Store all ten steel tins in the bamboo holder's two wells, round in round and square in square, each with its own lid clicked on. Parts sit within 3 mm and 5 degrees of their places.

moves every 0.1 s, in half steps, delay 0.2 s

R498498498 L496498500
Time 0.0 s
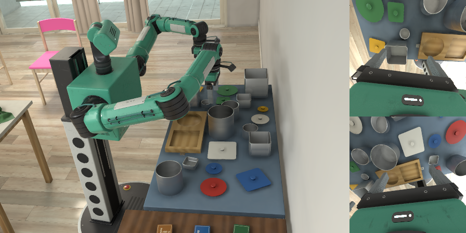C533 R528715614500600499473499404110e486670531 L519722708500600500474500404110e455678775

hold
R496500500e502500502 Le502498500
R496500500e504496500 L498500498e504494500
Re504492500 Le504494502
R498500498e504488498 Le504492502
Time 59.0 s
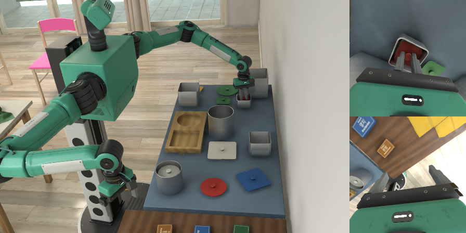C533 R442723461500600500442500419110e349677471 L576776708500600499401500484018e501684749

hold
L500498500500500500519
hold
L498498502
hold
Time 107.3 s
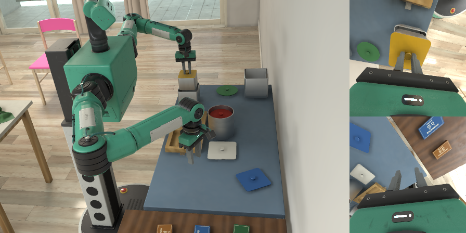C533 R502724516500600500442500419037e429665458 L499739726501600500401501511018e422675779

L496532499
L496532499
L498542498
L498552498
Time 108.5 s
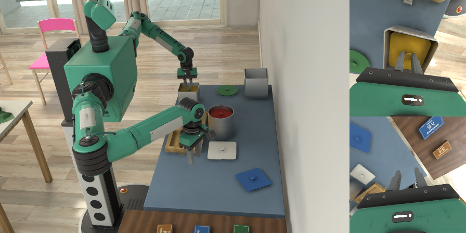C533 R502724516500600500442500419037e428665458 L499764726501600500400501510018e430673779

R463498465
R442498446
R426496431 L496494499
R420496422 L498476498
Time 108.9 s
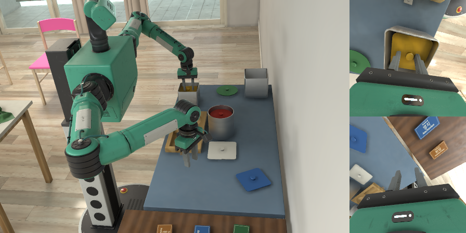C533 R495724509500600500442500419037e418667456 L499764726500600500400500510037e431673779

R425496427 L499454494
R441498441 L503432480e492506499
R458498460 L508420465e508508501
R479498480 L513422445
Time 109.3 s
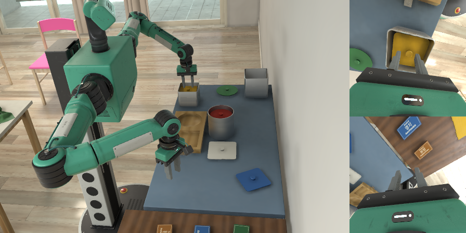C533 R480723494500600500442500419037e395672456 L499754724501600500400501510037e428674779

L519434426
L523450413
L522462404
L521474398
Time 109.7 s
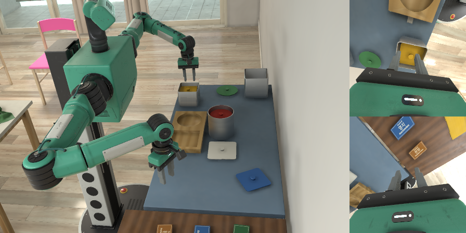C533 R477723491500600500442500419037e391673456 L503740708501600500400501510037e442674777

L521484396
Re500500500 L523492396e626486448
L523498396e621486441
L525500397e617490430
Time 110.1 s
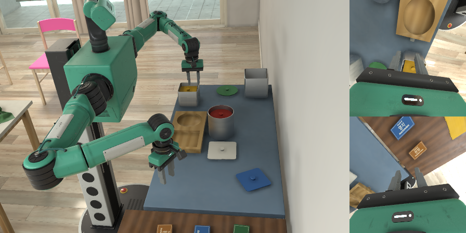C533 R477723491500600500442500419037e391673456 L509736686500600500400500510037e468672769

L523506396e610492425
L523508396
L525510397
L525514399
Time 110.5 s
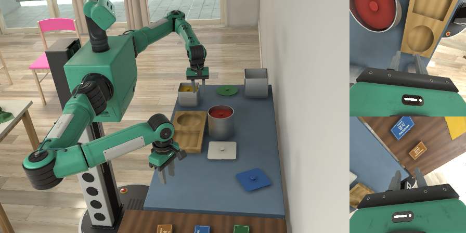C533 R477723491500600500442500419037e391673456 L515737662500600500400500510037e493670752

L523516398
L523516398e569510402
L525516399e561508401
L525520401e551514399
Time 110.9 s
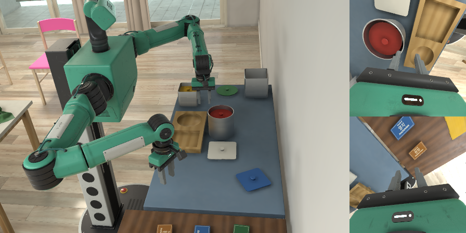C533 R477723491500600500442500419037e391673456 L520741639500600500400500510037e510672731

L523520398e545514400
L525520399e537516399
L525520401e529520397
Re504496501 L525522401e523518398
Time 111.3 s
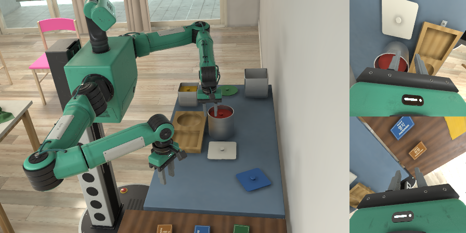C533 R477723491500600500442500419037e391673456 L526746617500600500400500510037e520675708

L523524400e518522395
L525524401e511526396
L527522401498500500500e505520397
L524528403e499522398
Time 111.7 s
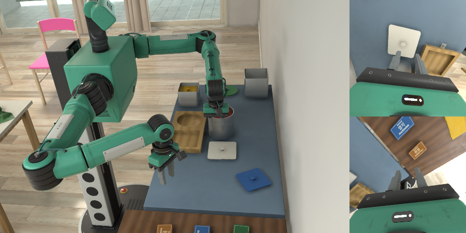C533 R477723491500600500442500419037e391672456 L532751594500600500400500510037e524679685

L524526403
L524528403
L525530401
L526534403
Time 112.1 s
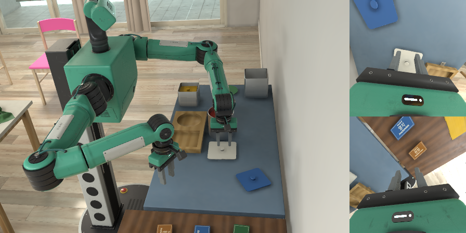C533 R477723491500600500442500419037e391673456 L537757572500600500400499510037e523684662

L526538405e459528382
L525542409e447530380
L522546417e435534380
L516544444
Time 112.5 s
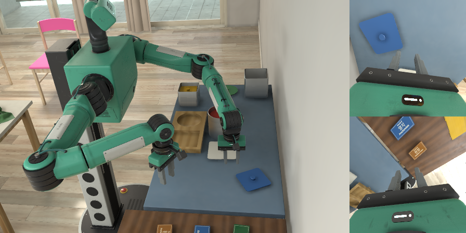C533 R477723491500600500442500419037e391673456 L543766550499600500400499510037e514691637

L509536471
L505522493
hold
hold
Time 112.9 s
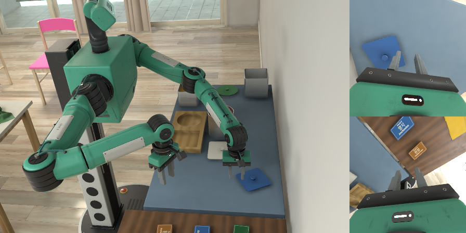C533 R477723491500600500442500419037e391673456 L545774542500600500400500510037e505696623

hold
hold
hold
hold
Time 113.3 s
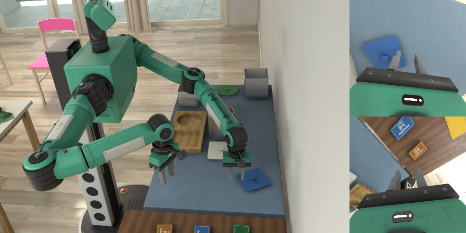C533 R477723491500600500442500419037e391673456 L545774542500600500400500510037e505696624

R499496504 L499498506
hold
hold
L497496504
hold
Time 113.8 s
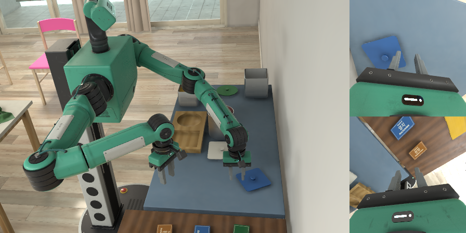C533 R478723491500600500442500419037e391673456 L545774542500600500400500510037e505696624

B504502500
B514509500
B527517500
B535521500
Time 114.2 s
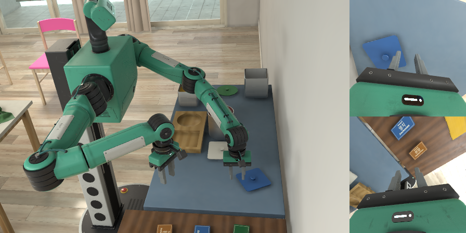C533 R479723492500600500442500419037e394673457 L547773543501600500400501510037e508696625

B533520500
B523514500
hold
hold
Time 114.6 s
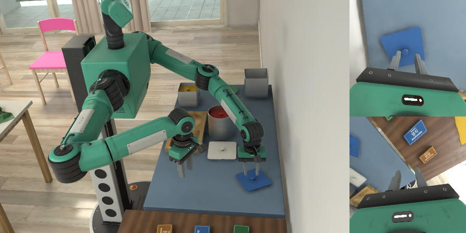C533 R497723499499600500442499419037e409673463 L564775550499600499400499510037e522696631

hold
R501498504
L507504507500500502500
hold
